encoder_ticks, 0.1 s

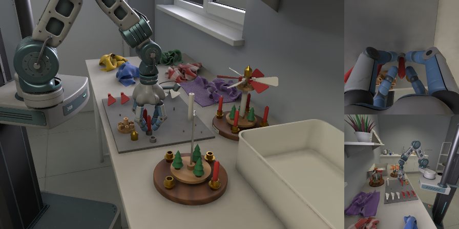R joints 51 -83 25 124 0 32 144, 438 44 51, 0 0 -100, -36 -93 0, 31, tips 0 -25 157, 25 0 157, 0 25 157, -24 0 157. Torso joints 583. Base. Camera 683 -854 563, -16 88 -45, 98 19 3
2627,1101,2331,3454,2047,2407,3682,31,0,-25,157,25,0,157,0,25,157,-24,0,157,583,0,0,2048

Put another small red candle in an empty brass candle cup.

2628,1100,2329,3455,2047,2406,3682,31,0,-25,157,24,0,157,0,25,157,-24,0,157,583,0,0,2048
